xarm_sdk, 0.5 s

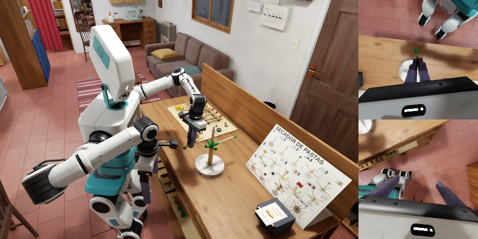R 295 -327 290, 0 0 -100, 0 -100 0, 128. L 421 31 193, -9 -8 -99, -70 71 1, 9. Base. Camera 449 -853 949, -8 82 -56, 99 11 1
right.set_servo_cartesian([294.6, -326.7, 290.4, 179.9, 0.0, 0.0])
right.set_gripper_position(850)
left.set_servo_cartesian([421.3, 31.0, 192.9, 179.4, -7.0, -135.5])
left.set_gripper_position(57)
base.move(0.0, 0.0, 0.0)

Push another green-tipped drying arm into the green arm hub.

right.set_servo_cartesian([294.5, -326.8, 290.3, 180.0, 0.0, 0.0])
left.set_servo_cartesian([419.9, -10.4, 178.8, 179.7, -7.5, -148.4])
left.set_gripper_position(0)
